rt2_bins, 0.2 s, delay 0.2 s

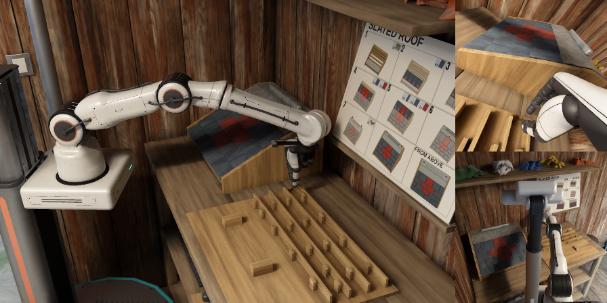R 755 103 64, 0 1 -100, -19 98 1, 5, tips 21 48 177, 22 85 178, 9 62 106, -14 58 93, -31 56 84. Base. Camera 689 -1356 928, -9 88 -46, 100 8 -4

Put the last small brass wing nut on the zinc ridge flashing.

0 127 128 124 128 128 128 246 128 128 128 128 128 128 128 128 128 128 128 128 128 128 128 128 128 128
